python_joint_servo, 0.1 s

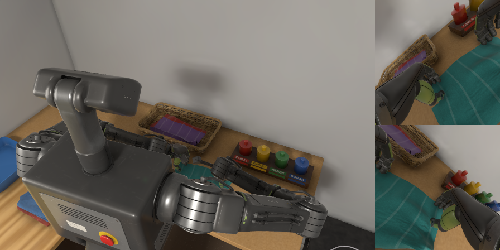R joints 45 52 -79 118 18 -69 81, 429 -184 15, 0 5 -100, 100 -7 0, 33, tips 15 22 124, 21 71 125, 4 70 125, -13 72 122, -28 74 109. L joints 62 24 -98 105 22 -69 86, 445 2 14, 1 -5 -100, -98 20 -2, 26, tips 15 -28 123, 21 -67 125, 4 -70 125, -13 -66 121, -28 -69 109. Torso joints 455. Base. Camera -302 -354 971, 69 29 -66, 35 -93 -5
right.servo_j([0.781, 0.908, -1.371, 2.060, 0.313, -1.199, 1.416])
right.gripper.move(0.033)
right.move_thumb(0.015, 0.022, 0.124)
right.move_index(0.021, 0.071, 0.125)
right.move_middle(0.004, 0.070, 0.125)
right.move_ring(-0.013, 0.072, 0.122)
right.move_little(-0.028, 0.074, 0.109)
left.servo_j([1.091, 0.422, -1.711, 1.826, 0.381, -1.204, 1.495])
left.gripper.move(0.026)
left.move_thumb(0.015, -0.028, 0.123)
left.move_index(0.021, -0.067, 0.125)
left.move_middle(0.004, -0.070, 0.125)
left.move_ring(-0.013, -0.066, 0.121)
left.move_little(-0.028, -0.069, 0.109)
torso.move(0.455)
base.move(0.000, 0.000, 0.000)

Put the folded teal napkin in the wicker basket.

right.servo_j([0.776, 0.905, -1.375, 2.054, 0.307, -1.194, 1.419])
right.gripper.move(0.034)
right.move_thumb(0.015, 0.023, 0.124)
right.move_middle(0.004, 0.072, 0.126)
left.servo_j([1.087, 0.423, -1.713, 1.824, 0.379, -1.201, 1.496])
left.gripper.move(0.022)
left.move_thumb(0.015, -0.029, 0.123)
left.move_index(0.021, -0.066, 0.125)
left.move_middle(0.004, -0.069, 0.125)
left.move_ring(-0.013, -0.065, 0.121)
left.move_little(-0.028, -0.067, 0.109)
